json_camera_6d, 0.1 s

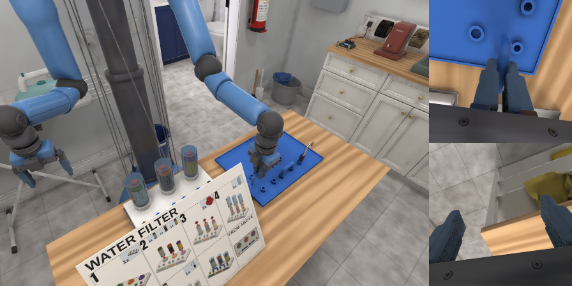R -513 105 710, -2 72 70, 88 -32 35, 94. L 159 107 802, 0 72 70, 61 55 -57, 12. Base. Camera 727, 2 -72 -70
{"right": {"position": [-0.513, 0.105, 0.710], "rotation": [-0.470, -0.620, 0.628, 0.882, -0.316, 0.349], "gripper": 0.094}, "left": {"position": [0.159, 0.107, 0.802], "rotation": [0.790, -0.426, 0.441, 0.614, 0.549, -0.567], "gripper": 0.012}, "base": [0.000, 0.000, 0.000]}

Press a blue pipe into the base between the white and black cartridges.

{"right": {"position": [-0.514, 0.105, 0.710], "rotation": [-0.470, -0.620, 0.628, 0.882, -0.316, 0.349], "gripper": 0.094}, "left": {"position": [0.107, 0.105, 0.795], "rotation": [0.790, -0.419, 0.449, 0.614, 0.552, -0.564], "gripper": 0.000}, "base": [0.000, 0.000, 0.000]}
